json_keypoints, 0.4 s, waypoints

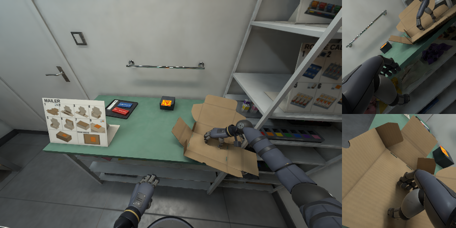R 569 -222 817, 0 0 -100, 34 94 0, 62, tips 16 8 125, 21 85 125, 4 85 125, -12 86 122, -28 88 109. L 276 98 850, 40 -10 -91, -88 22 -41, 62, tips 15 -8 125, 21 -85 125, 4 -86 125, -12 -86 122, -28 -88 109. Base. Head 5 42. Camera 132 8 1442, 74 6 -67, 9 -100 0
{"right": {"points": [568.6, -222.5, 937.3, 555.2, -261.0, 817.2, 583.1, -183.8, 817.4], "thumb": [15.8, 8.0, 124.6], "index": [21.1, 85.2, 125.5], "middle": [4.0, 85.2, 125.0], "ring": [-12.4, 86.2, 121.6], "little": [-27.6, 88.2, 109.0]}, "left": {"points": [228.5, 109.7, 959.8, 239.7, 107.0, 833.5, 312.6, 88.7, 867.2], "thumb": [15.0, -8.2, 124.6], "index": [21.3, -85.1, 125.1], "middle": [4.3, -85.8, 124.9], "ring": [-12.4, -86.3, 121.7], "little": [-27.6, -87.9, 109.2]}, "base": [0.0, 0.0, 0.000], "head": [0.085, 0.730]}

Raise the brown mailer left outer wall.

{"right": {"points": [552.1, -185.3, 932.1, 538.9, -224.3, 812.1, 563.9, -145.8, 812.1], "thumb": [15.3, 8.0, 124.6], "index": [21.0, 85.9, 125.4], "middle": [4.0, 85.2, 125.2], "ring": [-12.5, 85.6, 121.5]}, "left": {"points": [229.4, 109.4, 959.5, 240.5, 106.7, 833.1, 313.5, 88.4, 866.8], "thumb": [14.9, -8.3, 124.8], "index": [21.3, -85.3, 125.1], "middle": [4.3, -86.0, 124.9], "little": [-27.6, -87.8, 109.3]}}
